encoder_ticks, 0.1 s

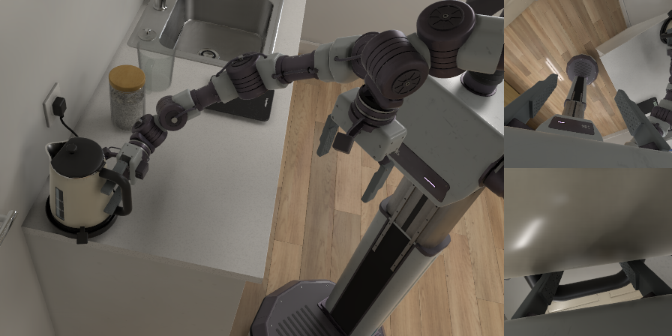R joints 25 51 -37 52 -12 46 132, 629 -415 122, 81 57 -12, -7 -11 -99, 88. L joints 161 4 -123 105 -40 62 -161, 378 -3 522, 0 0 -100, 0 -100 0, 104. Torso joints 918. Camera 926 300 1163, -48 -45 -75, -80 59 16
2333,2627,1622,2642,1906,2573,3552,88,3883,2095,648,3247,1591,2748,212,104,918

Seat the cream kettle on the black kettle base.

2330,2629,1623,2646,1908,2567,3551,104,3883,2095,648,3246,1591,2748,212,104,918
